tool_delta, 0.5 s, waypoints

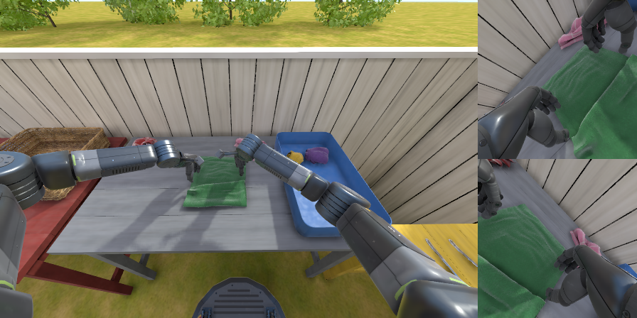R 5 554 485, 2 100 -9, -20 9 98, 44, tips 15 17 125, 21 76 126, 4 76 125, -13 77 121, -27 79 109. L -196 549 445, -1 100 -9, -20 -9 -98, 45, tips 15 -16 125, 21 -76 125, 4 -76 126, -12 -77 122, -27 -80 110. Base. Head 0 43. Camera 1387, 0 71 70, 100 0 0

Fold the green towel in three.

R484566503488501503498t500501500i500499500m500499500r500500500l499500500 L476395502512500497498t500498500i500501500m500501500r500500500l500501500 B500500500
